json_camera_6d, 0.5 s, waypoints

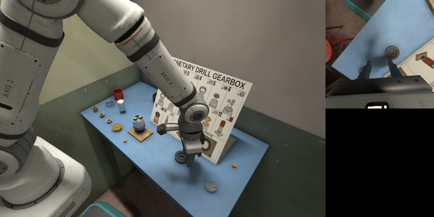R 87 169 606, 3 77 63, -13 -63 77, 48. Base. Camera 593, -3 -78 -63
{"arm": {"position": [0.087, 0.169, 0.606], "rotation": [-0.991, 0.106, -0.079, -0.129, -0.626, 0.769], "gripper": 0.048}, "base": [0.000, 0.000, 0.000]}

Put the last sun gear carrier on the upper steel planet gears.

{"arm": {"position": [0.157, 0.226, 0.566], "rotation": [-0.991, 0.109, -0.077, -0.128, -0.621, 0.773], "gripper": 0.048}, "base": [0.000, 0.000, 0.000]}
